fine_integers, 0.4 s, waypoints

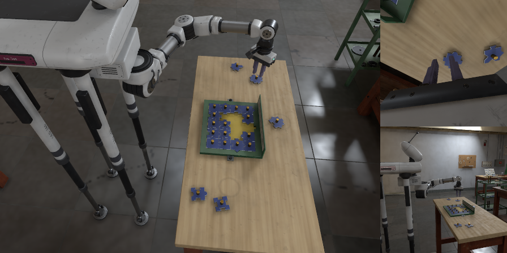R 737 252 87, 0 0 -100, -78 63 0, 26. Base. Camera 510 -759 916, -6 62 -78, 100 9 0
73651,25245,8689,13597,-28313,64,2603,0,0,0

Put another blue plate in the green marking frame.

74621,29961,4714,13264,-28492,-5,2603,6,-2,-1
